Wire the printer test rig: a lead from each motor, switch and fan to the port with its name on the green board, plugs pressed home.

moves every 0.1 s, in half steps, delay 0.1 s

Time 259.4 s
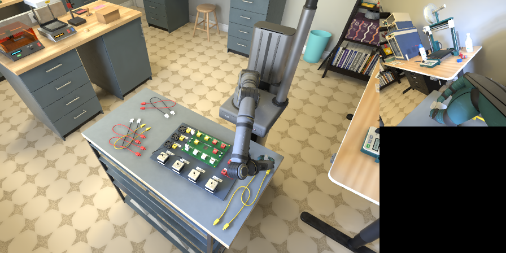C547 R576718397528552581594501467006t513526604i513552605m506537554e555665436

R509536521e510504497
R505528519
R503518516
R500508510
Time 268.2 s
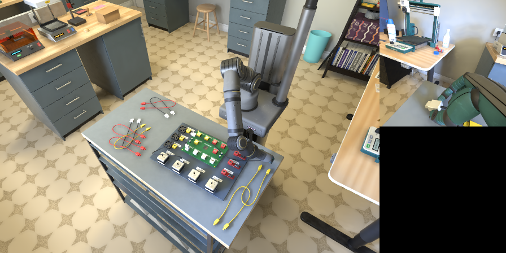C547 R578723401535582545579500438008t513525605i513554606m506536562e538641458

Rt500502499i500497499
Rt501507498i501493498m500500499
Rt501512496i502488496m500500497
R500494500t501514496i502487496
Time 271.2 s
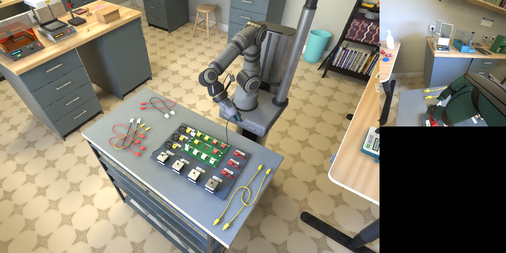C547 R543672419549586512518504402005t520527604i515551605m506537552e567619492

R459382538489542506500t497520493i501481492
R457382540489542506500
R457382540491542505500
R467386532493538503500
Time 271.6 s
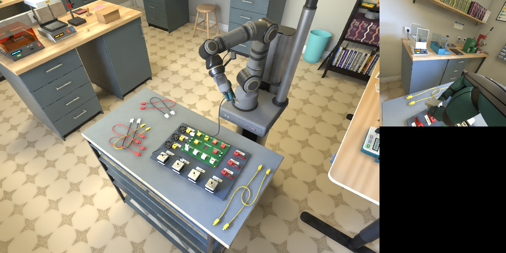C547 R535652425546589494491497400005t517527604i513551605m506537552e579619497

R482392519494528499500
R512404496497512497500
R543416470501496492500
R568428447506482488500
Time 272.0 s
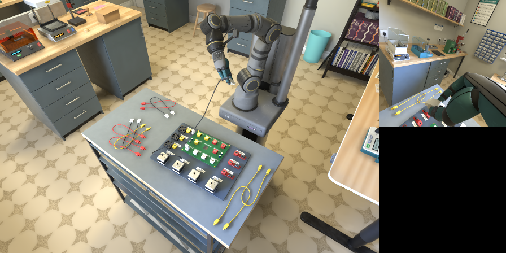C547 R532632429542589482473494404005t517527604i513551605m506537552e581620498

R582438436506474485500t498520492
R577448440507472487500
R563460451505478491500
R539474468505486493500
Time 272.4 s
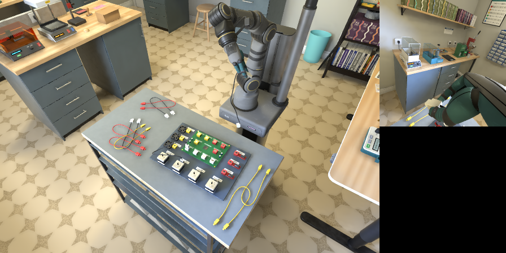C547 R546620420550586492485499401005t515527604i513551605m506537552e575619495

R519488485502492496500
hold
hold
hold
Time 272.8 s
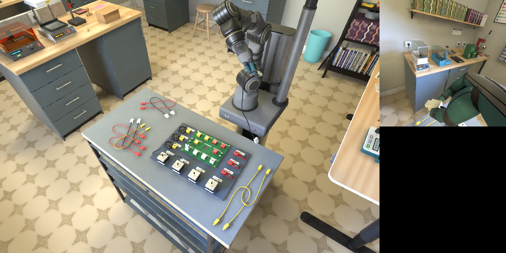C547 R551617416553585497492501400005t514527604i513551605m506537552e570619493

hold
hold
R497500500
R496500498
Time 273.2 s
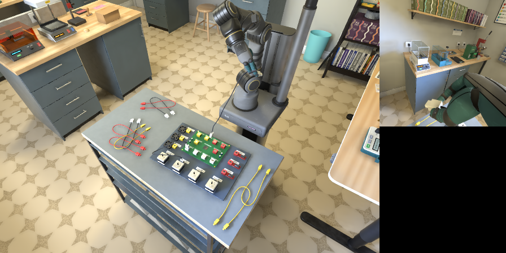C547 R551617416553585497492501400005t513527604i513551605m506537552e570619494

hold
hold
hold
hold
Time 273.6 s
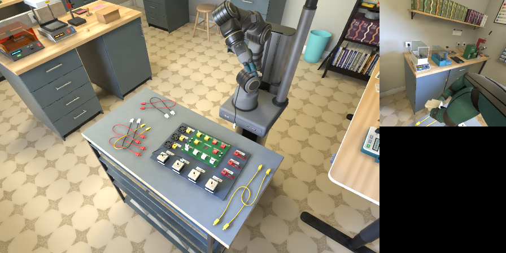C547 R551617416553585497492501400005t513527604i513551605m506537552e570619493

hold
hold
hold
hold
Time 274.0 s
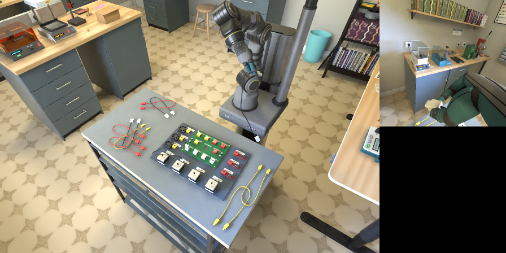C547 R551617416553585497492501400005t513527604i513551605m506537552e570619493

hold
hold
hold
hold
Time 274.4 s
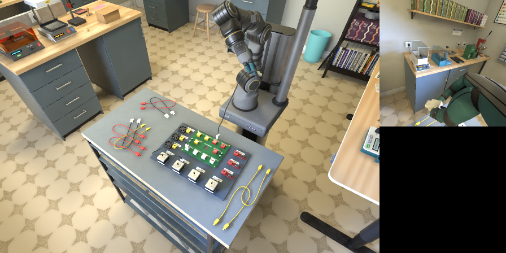C547 R551617416553585497492501400005t513527604i513551605m506537552e570619493

hold
hold
hold
hold
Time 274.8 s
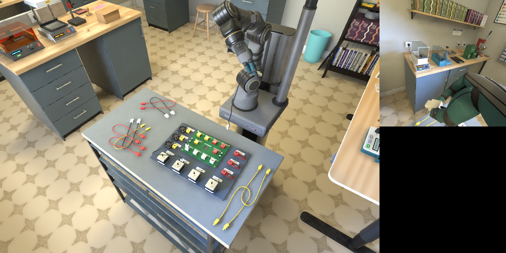C547 R551617416553585497492501400005t513527604i513551605m506537552e570619493

hold
hold
hold
hold
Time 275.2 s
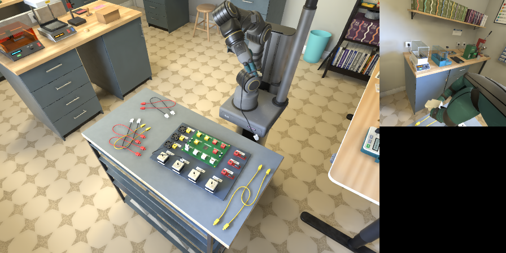C547 R551617416553585497492501400005t513527604i513551605m506537552e570619493

hold
hold
hold
hold
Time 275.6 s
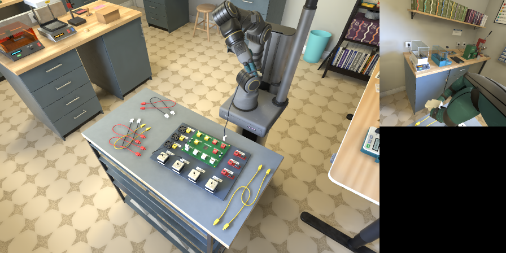C547 R551617416553585497492501400005t513527604i513551605m506537552e570619493

hold
hold
hold
hold
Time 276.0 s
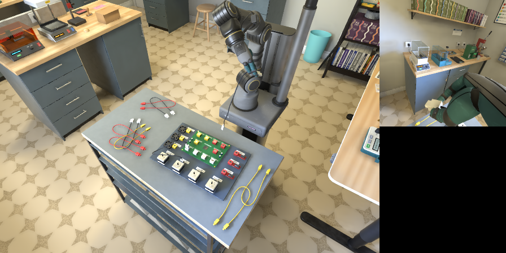C547 R551617416553585497492501400005t513527604i513551605m506537552e570619493

hold
hold
hold
hold
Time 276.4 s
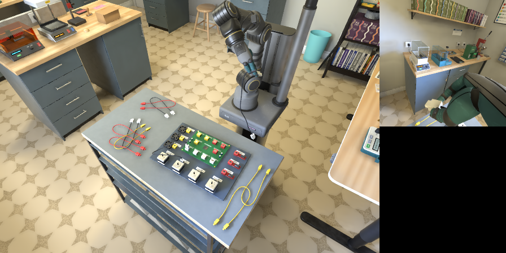C547 R551617416553585497492501400005t513527604i513551605m506537552e570619493

hold
hold
hold
hold
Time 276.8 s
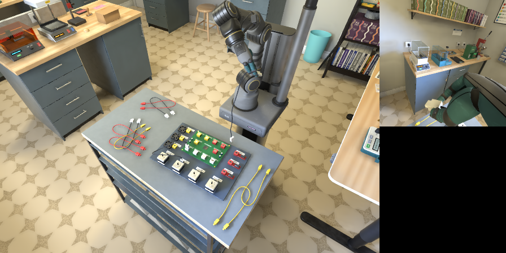C547 R551617416553585497492501400005t513527604i513551605m506537552e570619493

hold
hold
hold
hold
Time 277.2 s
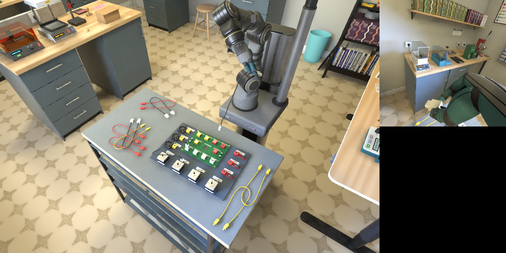C547 R551617416553585497492501400005t513527604i513551605m506537552e570619493

hold
hold
hold
hold
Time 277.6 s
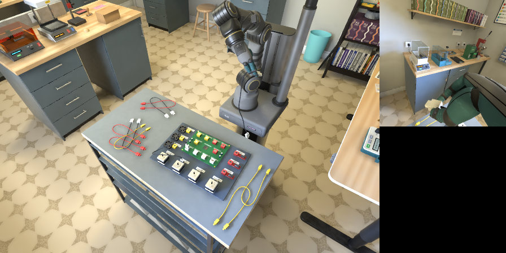C547 R551617416553585497492501400005t513527604i513551605m506537552e570619493

hold
Rt501519493
hold
hold
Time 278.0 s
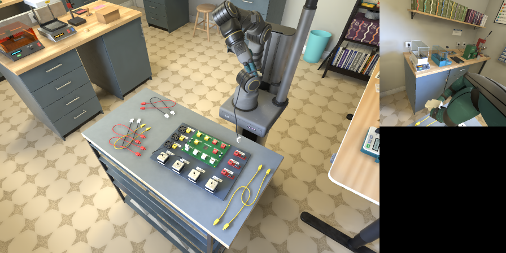C547 R551617416553585497492501400005t513527604i513551605m506537552e570619493

hold
hold
hold
hold
